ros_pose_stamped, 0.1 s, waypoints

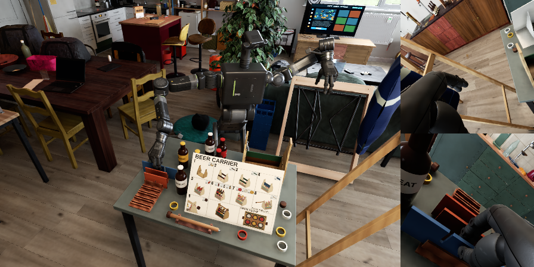R 517 -540 82, 12 -5 -99, 92 -37 13, 2, tips 15 38 124, 24 55 126, 6 55 125, -10 40 59, -21 40 54. L 338 354 460, 0 0 -100, -100 0 0, 96, tips 15 12 123, 24 -105 124, 6 -106 125, -10 -40 66, -21 -39 60. Base. Camera 1476 -379 993, -81 5 -59, 6 100 1
right_pose: {position: {x: 0.5166, y: -0.5404, z: 0.0820}, orientation: {x: 0.827, y: 0.558, z: 0.036, w: 0.056}}
right_gripper: {position: 0.0016}
right_thumb: {thumb_x: 0.0150, thumb_y: 0.0385, thumb_z: 0.1239}
right_index: {index_x: 0.0242, index_y: 0.0550, index_z: 0.1256}
right_middle: {middle_x: 0.0059, middle_y: 0.0552, middle_z: 0.1254}
right_ring: {ring_x: -0.0097, ring_y: 0.0400, ring_z: 0.0594}
right_little: {little_x: -0.0211, little_y: 0.0398, little_z: 0.0538}
left_pose: {position: {x: 0.3378, y: 0.3542, z: 0.4600}, orientation: {x: -0.708, y: 0.707, z: 0.001, w: 0.001}}
left_gripper: {position: 0.0960}
left_thumb: {thumb_x: 0.0151, thumb_y: 0.0123, thumb_z: 0.1230}
left_index: {index_x: 0.0239, index_y: -0.1054, index_z: 0.1244}
left_middle: {middle_x: 0.0061, middle_y: -0.1062, middle_z: 0.1253}
left_ring: {ring_x: -0.0097, ring_y: -0.0404, ring_z: 0.0664}
left_little: {little_x: -0.0213, little_y: -0.0388, little_z: 0.0600}
base: {forward: 0.0000, left: 0.0000, turn_left: 0.000}

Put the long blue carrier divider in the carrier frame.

right_pose: {position: {x: 0.5154, y: -0.5402, z: 0.1181}, orientation: {x: 0.827, y: 0.558, z: 0.037, w: 0.057}}
right_gripper: {position: 0.0013}
right_thumb: {thumb_x: 0.0159, thumb_y: 0.0473, thumb_z: 0.1205}
right_index: {index_x: 0.0224, index_y: 0.0479, index_z: 0.1228}
right_middle: {middle_x: 0.0056, middle_y: 0.0493, middle_z: 0.1225}
right_ring: {ring_x: -0.0097, ring_y: 0.0410, ring_z: 0.0573}
right_little: {little_x: -0.0207, little_y: 0.0398, little_z: 0.0535}
left_pose: {position: {x: 0.3373, y: 0.3552, z: 0.4599}, orientation: {x: -0.707, y: 0.707, z: 0.000, w: -0.001}}
left_thumb: {thumb_x: 0.0150, thumb_y: 0.0120, thumb_z: 0.1231}
left_index: {index_x: 0.0231, index_y: -0.1057, index_z: 0.1242}
left_ring: {ring_x: -0.0096, ring_y: -0.0406, ring_z: 0.0663}
left_little: {little_x: -0.0214, little_y: -0.0395, little_z: 0.0594}
base: {forward: -0.0002, left: 0.0002, turn_left: -0.001}
